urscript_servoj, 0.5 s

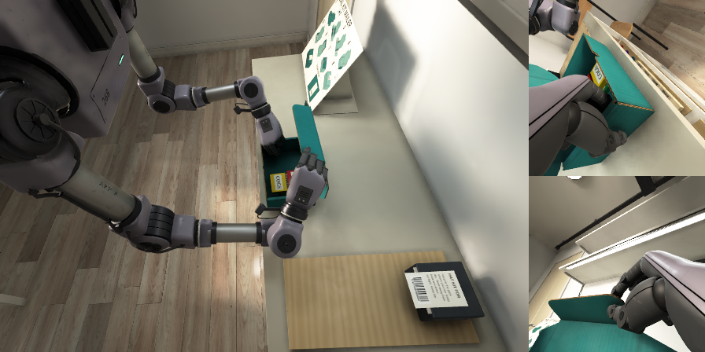R joints 4 2 74 -52 71 77, 486 -84 1030, 38 92 -13, 24 4 97, 0, tips 15 40 122, 21 53 125, 5 45 62, -12 43 55, -28 40 51. L joints -4 4 101 -144 77 83, 409 109 830, 35 10 -93, -4 99 9, 4, tips 13 -38 124, 21 -57 124, 5 -56 124, -12 -44 55, -28 -40 50. Torso joints 673. Base. Camera 389 -488 1559, -3 55 -83, 100 -6 -8
servoj([0.0691, 0.0282, 1.2956, -0.9074, 1.2341, 1.3491]) # right
rq_move(255) # right
set_thumb([0.015, 0.040, 0.122]) # right
set_index([0.021, 0.053, 0.125]) # right
set_middle([0.005, 0.045, 0.062]) # right
set_ring([-0.012, 0.043, 0.055]) # right
set_little([-0.028, 0.040, 0.051]) # right
servoj([-0.0771, 0.0720, 1.7555, -2.5144, 1.3482, 1.4542]) # left
rq_move(245) # left
set_thumb([0.013, -0.038, 0.124]) # left
set_index([0.021, -0.057, 0.124]) # left
set_middle([0.005, -0.056, 0.124]) # left
set_ring([-0.012, -0.044, 0.055]) # left
set_little([-0.028, -0.040, 0.050]) # left
set_torso([0.673])
set_base([0.000, 0.000, 0.0000])

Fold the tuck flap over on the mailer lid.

servoj([0.0290, -0.0031, 1.2218, -0.8579, 1.1934, 1.1306]) # right
set_thumb([0.016, 0.049, 0.119]) # right
set_index([0.020, 0.040, 0.118]) # right
set_middle([0.005, 0.045, 0.063]) # right
set_ring([-0.012, 0.042, 0.056]) # right
set_little([-0.027, 0.040, 0.051]) # right
servoj([-0.0822, 0.0736, 1.7345, -2.5125, 1.3397, 1.4468]) # left
rq_move(254) # left
set_thumb([0.018, -0.063, 0.113]) # left
set_index([0.020, -0.048, 0.121]) # left
set_middle([0.005, -0.045, 0.120]) # left
set_ring([-0.012, -0.043, 0.055]) # left
set_base([0.000, 0.000, -0.0001])
